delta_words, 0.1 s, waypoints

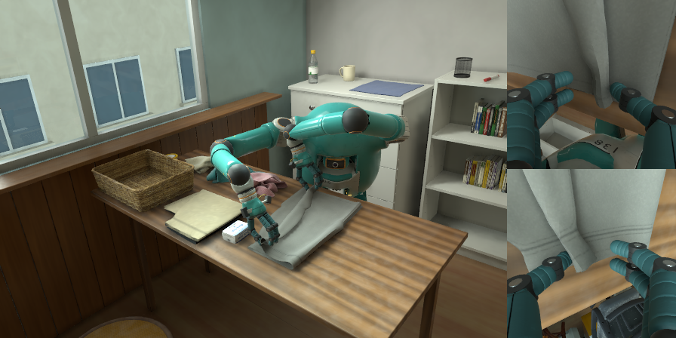R -2 752 1133, 33 89 -31, 65 -46 -61, 42, tips 0 -30 146, 12 29 146, -12 29 146. L 198 756 1524, 31 91 -28, -67 42 61, 41, tips 0 30 145, 12 -29 147, -12 -29 147. Base. Camera 1557, -2 40 92, 100 6 0

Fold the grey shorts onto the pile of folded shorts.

R left 3 up 1 away 2 tipaway 0 close 1t500501500i500500500m500500500 L left 2 up 1 away 3 tipleft 1 close 1t500500500i500500500m500500500 B500500500
